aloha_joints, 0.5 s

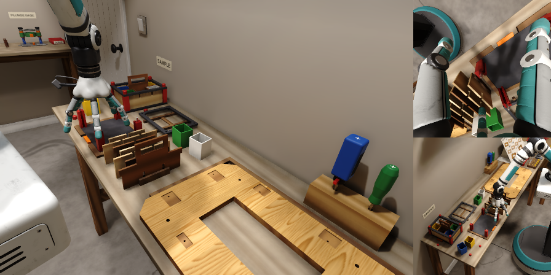R joints -44 37 106 1 38 53, 432 369 116, 0 0 -100, 99 -16 0, 158, tips 0 -91 147, 110 -36 132, 52 72 147, -52 72 147, -108 -35 134. Torso joints 798. Base. Camera 118 -327 484, 68 54 -51, 65 -76 7
[-0.776, 0.641, 1.842, 0.011, 0.656, 0.924, 1.00, 0.000, -0.091, 0.147, 0.110, -0.036, 0.132, 0.052, 0.072, 0.147, -0.052, 0.072, 0.147, -0.108, -0.035, 0.134, 0.798, 0.000, 0.000, 0.000]

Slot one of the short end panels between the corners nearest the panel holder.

[-0.769, 0.548, 1.867, 0.008, 0.721, 0.938, 0.89, 0.000, -0.075, 0.147, 0.112, -0.036, 0.130, 0.046, 0.063, 0.147, -0.046, 0.063, 0.147, -0.113, -0.036, 0.129, 0.798, 0.000, 0.000, 0.000]
